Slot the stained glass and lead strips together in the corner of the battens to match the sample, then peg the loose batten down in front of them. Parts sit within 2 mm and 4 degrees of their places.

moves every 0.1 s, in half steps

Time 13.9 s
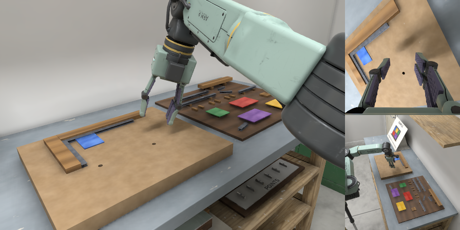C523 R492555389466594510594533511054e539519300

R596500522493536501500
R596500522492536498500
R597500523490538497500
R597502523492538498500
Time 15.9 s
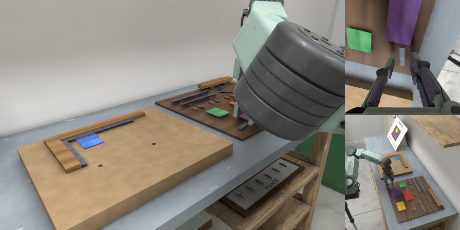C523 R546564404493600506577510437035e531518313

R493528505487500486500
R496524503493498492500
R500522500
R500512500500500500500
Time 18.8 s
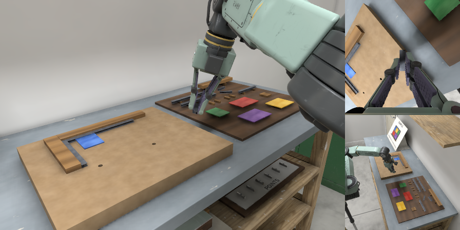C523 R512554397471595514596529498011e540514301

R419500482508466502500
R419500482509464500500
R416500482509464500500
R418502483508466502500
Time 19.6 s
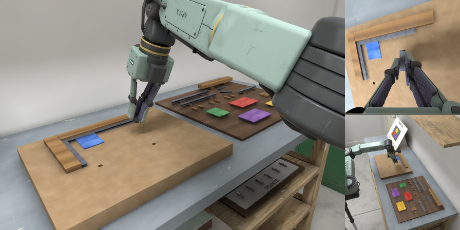C523 R475555388466593510582525551011e537516303

R432506487508472502500
R446504490508478502500
R466504495506486501500
R483502497502492501500
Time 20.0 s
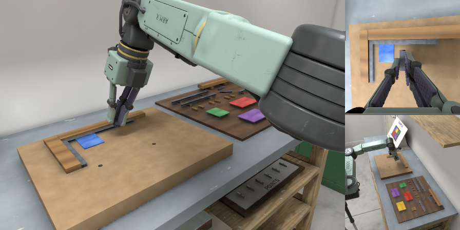C523 R464556386464593509574523564011e535517306

hold
hold
hold
R495506502499500490500
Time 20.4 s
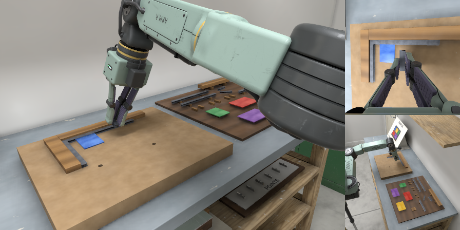C523 R464556386464593508573523564011e535517307

R489510503497500480500
R484516505494500474500
R482518504491500472500
R484518505491500472500
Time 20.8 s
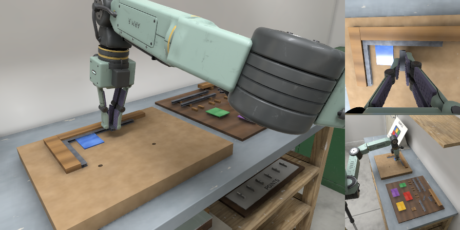C523 R461559387484599504577510563011e529518316

R486518504494500474500
R492516502496500479500
R496514503495500484500
R499516502496500491500
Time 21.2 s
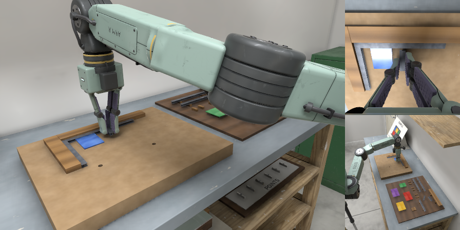C523 R459563388499600500578500563011e525520327

R500520500
hold
hold
hold
hold
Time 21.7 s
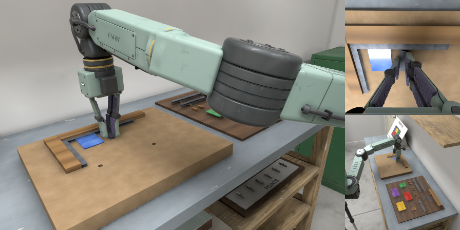C523 R459565388500600500578500563011e524521327

R500502500500500500510
R500502500500500500507
hold
hold
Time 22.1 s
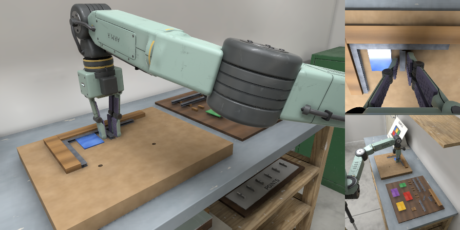C523 R459565388500600500578500563018e524521327

R500498500498500503500
R498498499492500509500
R498498499489500515500
R500498500490500513500
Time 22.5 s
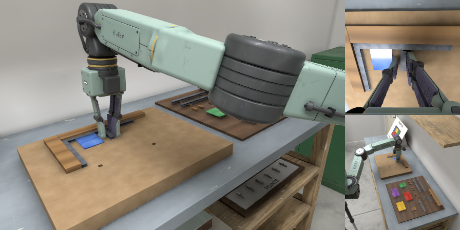C523 R459565388495600496577506563018e525519326

R497498498490500510500
R495498497492500509500
R491498492496500507500
R485498487
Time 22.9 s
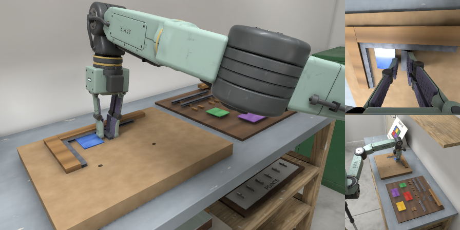C523 R458564387486599490576517562018e526518326

R479500484
R478502483
R479500484
R481500485
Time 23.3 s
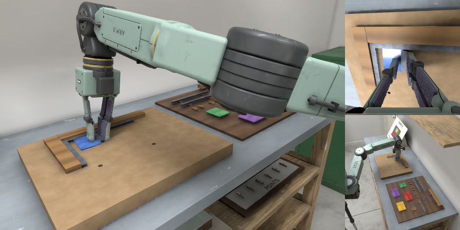C523 R453564383487599490576517562018e525518327

R486500488
R489500491
R490500494
R491500495
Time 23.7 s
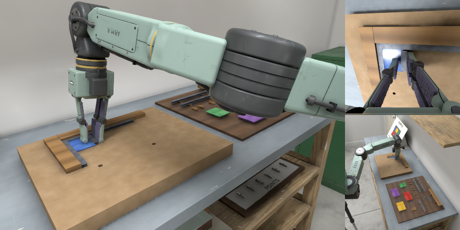C523 R451564381487599490576517562018e525518327

R496500495
hold
R498500499
hold
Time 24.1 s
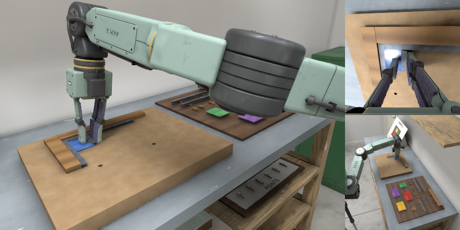C523 R450564380486599490576517562018e525518328

hold
hold
R502500501498500499540
R505496503498500499540
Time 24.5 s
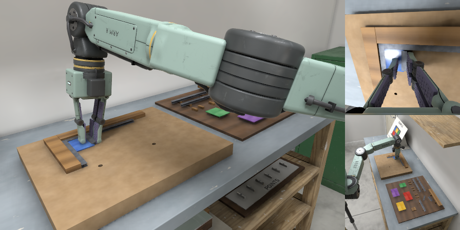C523 R450564380487599489576517562019e525518328

R509478505500500500540
R517460507502500501540
R543458517505500507540
R573466530509502512540
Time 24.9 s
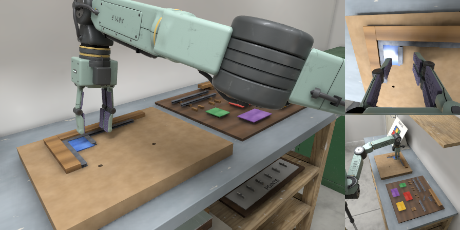C523 R455558383484598491576518562051e527515325

R592480536515502518540e533494425
R599492540520502521533
R603500542524504518500
R604500543523504513500
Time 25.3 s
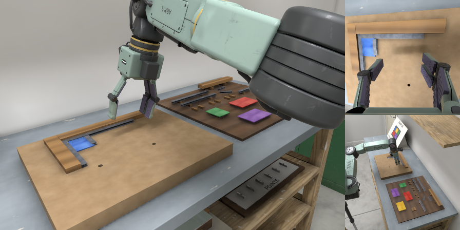C523 R476555391469595505575521563086e535514309

R603500542516502504500
R603502545511502497500
R601500545507502495500
R605500546507502492500
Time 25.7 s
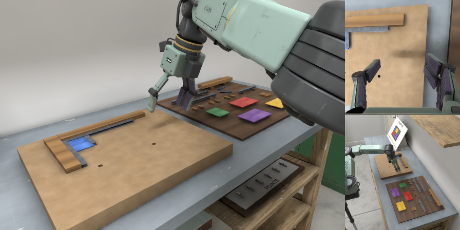C523 R496555399468594513575517564092e538513305

R605500546507502492500
R604500547507502492500
R602502546505502491500e483494530
R602500546505502491500e467518541
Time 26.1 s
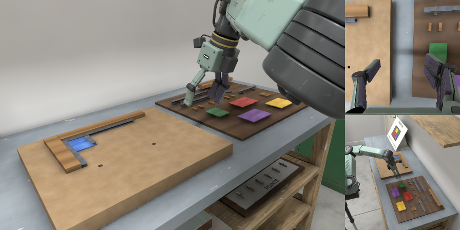C523 R521555410472594518576510564092e536510310

R602500546508502491500e467518546
R602502544506502490500e478494547
R603500545505502491500e482482556
R602500546506502490500e471504571
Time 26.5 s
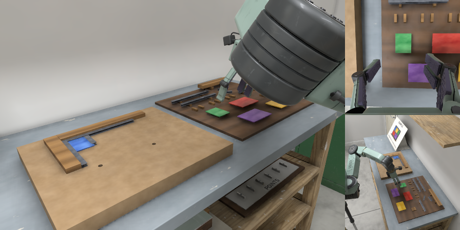C523 R544555420478595522577503563092e530510321

R602500546506502490500e469508579
R601502545506502490500e480496580
R603502545506502490500e479504594
R602506544506502490500e483506596
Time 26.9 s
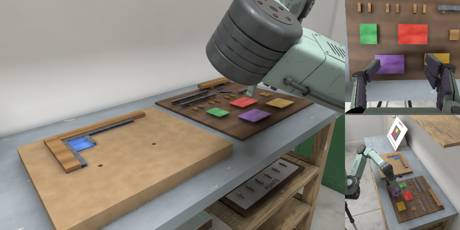C523 R566555430485595526578495562093e525510340

R596510542504502489500e494496593
R588510540504502489500e493512595
R566508530503502490500e494518575
R542508519e501506547
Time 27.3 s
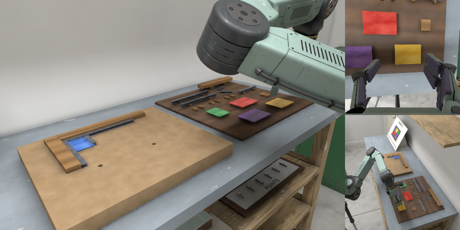C523 R585557438492595529578488561092e524511360

R520504509
R508500502
R500500500501500498500
hold
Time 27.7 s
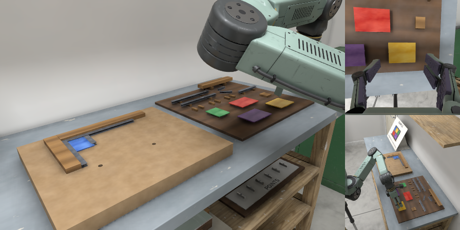C523 R588558439493595530578487561092e524511362

R499502502
R499512506490500497500
R498524512478500494500
R496530519472502493500
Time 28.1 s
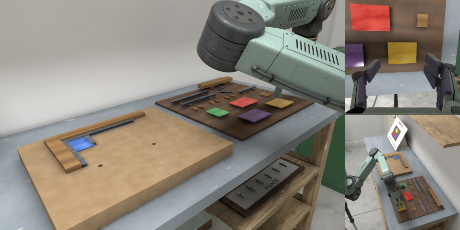C523 R587560440495597522578490562092e525511366

R496534519469500494500
R497532514473500494500
R498524508481500496500
R498522503489500499500
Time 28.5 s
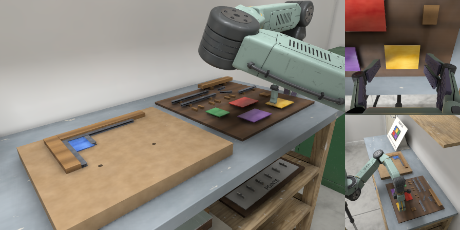C523 R587567444500600502578499563092e526513376

R499522502496500500500
R500514500
hold
hold
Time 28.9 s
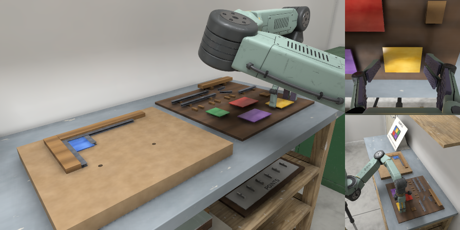C523 R587570444500600500578500563093e526514377

R500500500501500498476
hold
R500500500500500500500
hold
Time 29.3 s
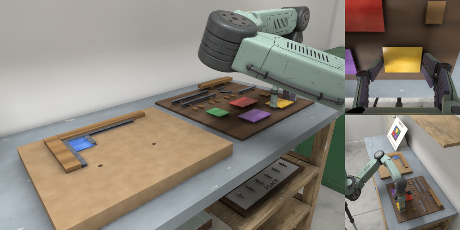C523 R587570444500600500578499563081e526515377

hold
hold
hold
hold
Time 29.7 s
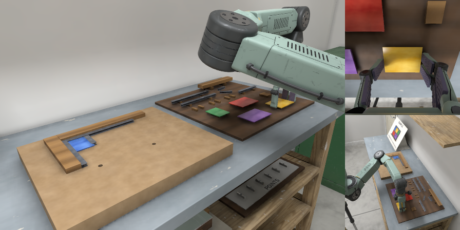C523 R587570444500600500578500563077e526514377

R500496500
R498478499
R495458497502500501500
R476440489508500502500
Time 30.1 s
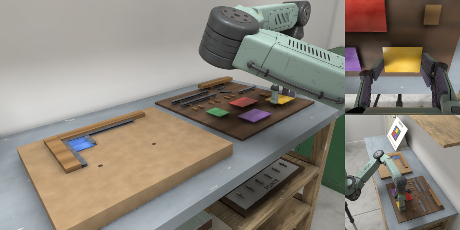C523 R586565443500600501578499563077e526512376

R455432477513500505500
R431448463522500510500e482504405
R414470454526500515500e478526384
R404488450522500517500
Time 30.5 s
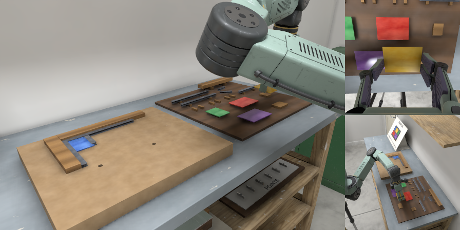C523 R572554436493598517578495562077e523513355

R403498452517498519500
R401502451509498517500
R401502451501498514500
R402500454496498511500
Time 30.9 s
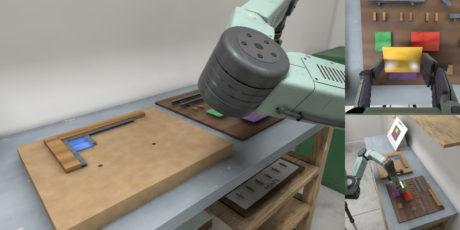C523 R550554425481595525578499563077e523521332

R401500456492498509500e522496425
R399502455493498508500e529488429
R400500453493498508500e522504441
R400500453493498508500
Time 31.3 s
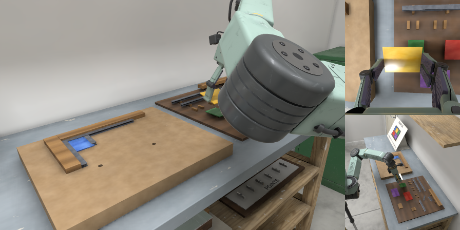C523 R528554415476595520577506564077e528522317

R401500456493498508500
R402500454493498508500
R402500454495498509500
R402502454496498507500
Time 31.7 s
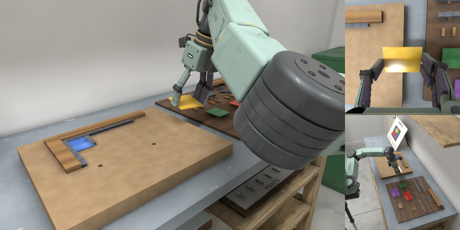C523 R506554405471594516576513564077e531525310

R399502455494498506500
R399504455494498506500
R403506457494498506500
R409510458496500507500
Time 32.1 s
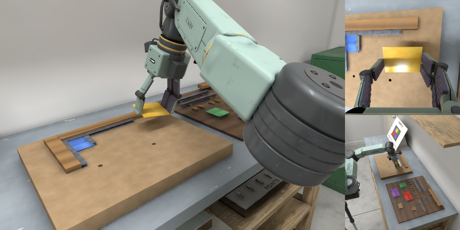C523 R484555394467594511574518564077e532526306

R416512462496500507500
R436510471
R459506484
R479502493499498502500
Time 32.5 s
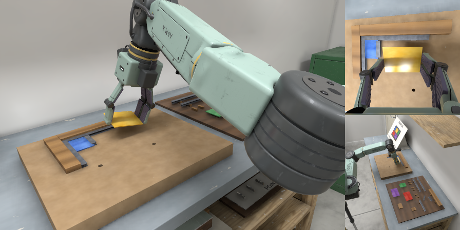C523 R470557387465593510574521564077e532528306

hold
R501500503499500502500
hold
R500502500501500498500
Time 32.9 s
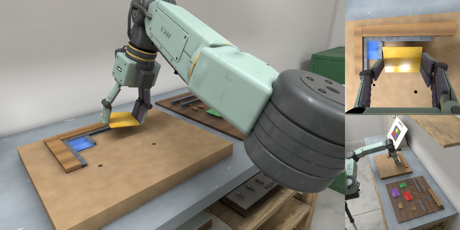C523 R469557387464593509573522564077e532528306

R495506502499500490500
R489510503495500481500
R485514506493500475500
R484518505492500473500
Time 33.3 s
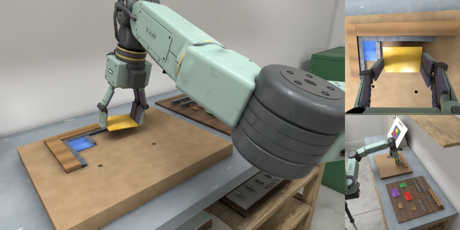C523 R467559388474596507575516564077e529527312

R486520504492500473500
R489518503494500474500e483484546
R492514502494500478500e488476541
R495510502494500485500e494480531
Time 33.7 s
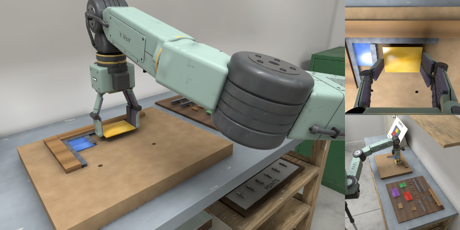C523 R464563389496600501578502563077e525524323

R497516501498500492500e500488512
R500518500e503492499
R498512503
R494504506
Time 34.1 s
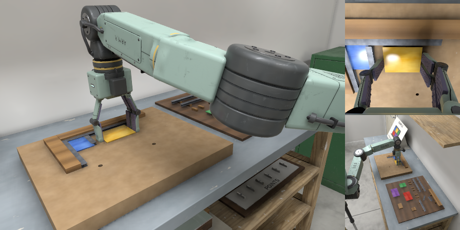C523 R464566389500600500578500563077e525523324

R492502509
R493502508
R495502504
hold
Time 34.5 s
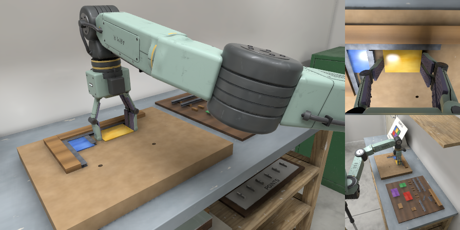C523 R463566390500600500578500563077e524523326

R499502502
hold
R499502502500500500510
R499502502500500500507
hold
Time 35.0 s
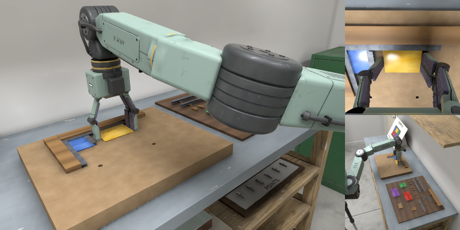C523 R462566390500600500578500563080e524523326

hold
R500496500
R502478501
R508460507500496500500
